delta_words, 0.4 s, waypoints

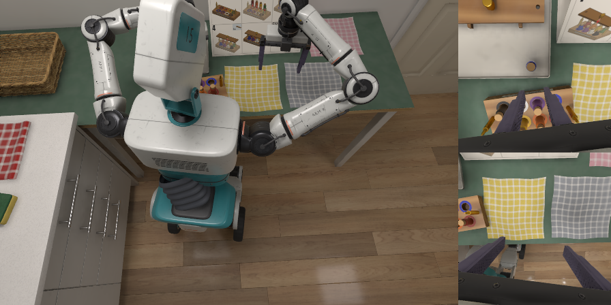R 172 785 686, 0 100 0, 99 0 -12, 128. L -157 889 819, 0 100 -1, 98 0 19, 41. Base. Camera 1002, -2 92 40, 100 2 0

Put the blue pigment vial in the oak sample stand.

R right 0 L left 11 down 35 away 54 tipaway 0 open 2 B500500500
